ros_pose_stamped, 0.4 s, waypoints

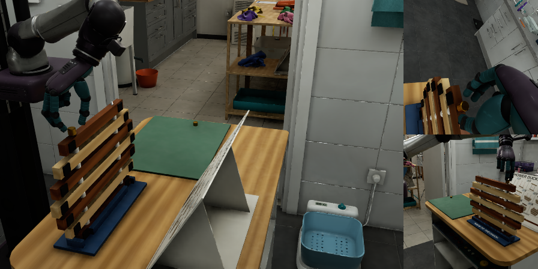R 501 -441 313, 0 1 -100, -63 -78 -1, 28, tips 15 25 124, 24 68 126, 6 69 125, -10 40 65, -21 39 60. Base. Camera 1011 -1160 689, -26 86 -44, 96 28 0
pose: {position: {x: 0.5009, y: -0.4410, z: 0.3133}, orientation: {x: -0.943, y: 0.333, z: 0.001, w: 0.007}}
gripper: {position: 0.0282}
thumb: {thumb_x: 0.0150, thumb_y: 0.0253, thumb_z: 0.1243}
index: {index_x: 0.0240, index_y: 0.0684, index_z: 0.1257}
middle: {middle_x: 0.0059, middle_y: 0.0687, middle_z: 0.1254}
ring: {ring_x: -0.0095, ring_y: 0.0404, ring_z: 0.0652}
little: {little_x: -0.0215, little_y: 0.0388, little_z: 0.0596}
base: {forward: 0.0000, left: 0.0000, turn_left: 0.000}

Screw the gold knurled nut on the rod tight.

pose: {position: {x: 0.4981, y: -0.4398, z: 0.3130}, orientation: {x: -0.995, y: -0.097, z: 0.000, w: 0.002}}
gripper: {position: 0.0283}
thumb: {thumb_x: 0.0150, thumb_y: 0.0255, thumb_z: 0.1243}
middle: {middle_x: 0.0059, middle_y: 0.0691, middle_z: 0.1254}
ring: {ring_x: -0.0096, ring_y: 0.0404, ring_z: 0.0653}
little: {little_x: -0.0205, little_y: 0.0386, little_z: 0.0597}
base: {forward: 0.0000, left: 0.0001, turn_left: 0.000}
